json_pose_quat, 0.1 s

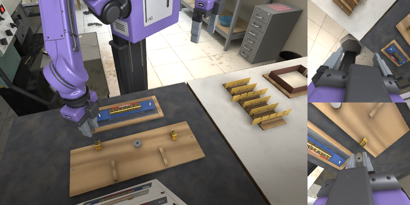R 340 -554 68, 1 -1 -100, 38 -93 1, 24. L 415 -82 231, 0 0 -100, 0 -100 0, 94. Base. Camera 720 -665 526, -48 51 -71, 73 68 -1
{"right": {"position": [0.340, -0.554, 0.068], "rotation": [0.004, 0.981, 0.193, 0.002], "gripper": 0.024}, "left": {"position": [0.415, -0.082, 0.231], "rotation": [0.000, -1.000, -0.001, 0.000], "gripper": 0.094}, "base": [0.000, 0.000, 0.000]}

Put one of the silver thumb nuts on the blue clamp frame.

{"right": {"position": [0.301, -0.511, 0.065], "rotation": [-0.002, 0.900, 0.436, -0.001], "gripper": 0.019}, "left": {"position": [0.416, -0.082, 0.231]}}
